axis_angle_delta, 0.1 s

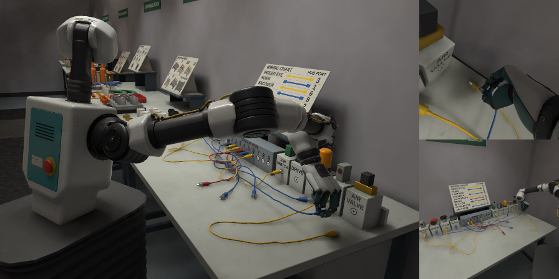R 380 -614 74, 0 1 -100, -50 -87 -1, 10, tips 15 31 124, 24 57 125, 6 54 125, -10 43 56, -22 42 50. Base. Camera -478 -777 522, 81 52 -29, 55 -84 3

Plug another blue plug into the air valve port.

position: 4.0 -3.0 -0.3; rotation: 0.08 0.25 0.96 3.3; gripper: 0.0; thumb: 0.0 2.1 -0.7; index: -0.2 -1.0 -0.4; middle: -0.1 -0.8 -0.4; ring: 0.0 -0.1 0.0; little: 0.0 0.0 0.0
base: 0.0 0.0 0.0
